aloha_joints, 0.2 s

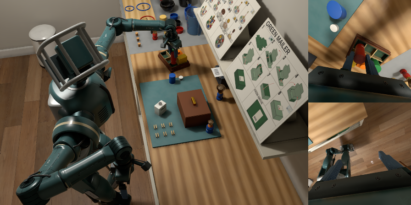R joints 35 113 -11 130 -59 97 -148, 259 -372 1119, 0 0 -100, 0 -100 0, 110. L joints 95 82 -97 83 -94 83 45, 429 568 961, 8 8 -99, -69 72 0, 32. Torso joints 400. Base. Camera 430 -1031 2242, -6 68 -73, 100 4 -4
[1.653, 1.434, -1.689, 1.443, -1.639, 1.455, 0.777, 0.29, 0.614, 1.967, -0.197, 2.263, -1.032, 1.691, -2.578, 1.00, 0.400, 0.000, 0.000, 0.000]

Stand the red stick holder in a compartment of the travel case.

[1.659, 1.433, -1.695, 1.444, -1.638, 1.454, 0.778, 0.00, 0.614, 1.968, -0.197, 2.262, -1.032, 1.691, -2.578, 1.00, 0.400, 0.000, 0.000, 0.000]
